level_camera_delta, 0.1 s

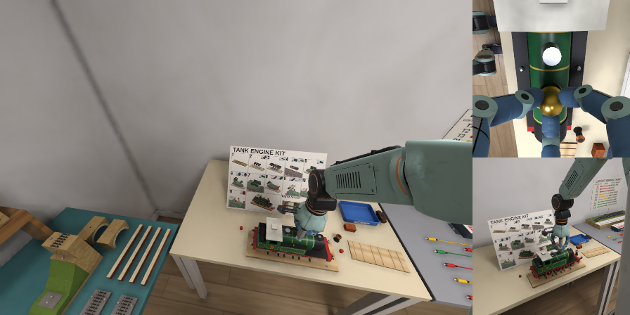R 225 567 299, 0 100 4, 63 -3 78, 17, tips 0 -16 146, 14 8 146, -14 8 146. Base. Camera 716, 0 63 78, 100 0 0

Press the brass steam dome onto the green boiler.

R500503500500500500485t500510496i487492493m513493494
